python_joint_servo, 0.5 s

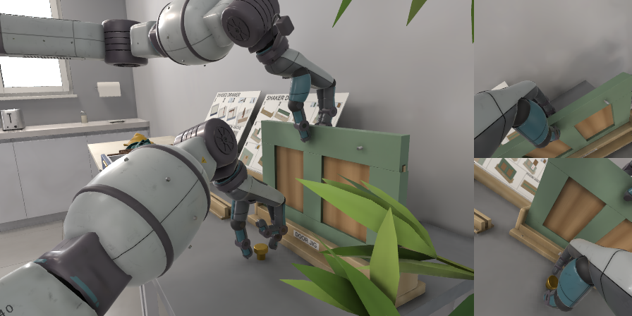R joints 33 36 -28 112 21 -78 36, 659 -219 30, 0 0 -100, 100 0 0, 24, tips 21 28 153, 22 90 154, 8 54 93. L joints 101 4 -90 79 50 -79 80, 781 -236 256, 3 -3 -100, -100 0 -3, 14, tips 21 -40 153, 29 -74 155, 6 -75 154. Torso joints 539. Base. Camera 347 -731 342, 45 87 -21, 88 -47 -4
right.servo_j([0.567, 0.626, -0.483, 1.960, 0.367, -1.365, 0.620])
right.gripper.move(0.024)
right.move_thumb(0.021, 0.028, 0.153)
right.move_index(0.022, 0.090, 0.154)
right.move_middle(0.008, 0.054, 0.093)
left.servo_j([1.761, 0.069, -1.570, 1.372, 0.873, -1.370, 1.388])
left.gripper.move(0.014)
left.move_thumb(0.021, -0.040, 0.153)
left.move_index(0.029, -0.074, 0.155)
left.move_middle(0.006, -0.075, 0.154)
torso.move(0.539)
base.move(0.000, 0.000, 0.000)

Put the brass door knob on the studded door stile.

right.gripper.move(0.014)
right.move_thumb(0.021, 0.035, 0.153)
right.move_index(0.023, 0.082, 0.155)
left.servo_j([1.761, 0.069, -1.571, 1.371, 0.873, -1.370, 1.389])
left.gripper.move(0.000)
left.move_thumb(0.024, -0.063, 0.145)
left.move_index(0.029, -0.058, 0.149)
left.move_middle(0.006, -0.068, 0.151)
